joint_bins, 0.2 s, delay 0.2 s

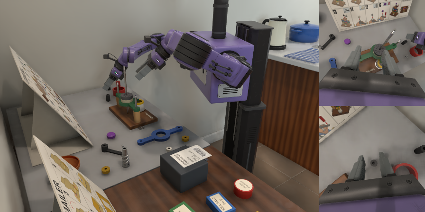R joints 80 56 96 117 -104 -92 -81, 571 -213 87, 61 -8 -79, -13 -99 0, 37. L joints 123 37 85 139 -79 -102 -50, 412 46 232, 74 -10 -67, -12 -99 1, 53. Torso joints 646. Base. Camera 489 1142 613, -13 -89 -44, -99 16 -2

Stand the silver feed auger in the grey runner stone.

128 128 128 128 128 128 128 100 121 165 131 129 126 138 88 128 128 128 128 128
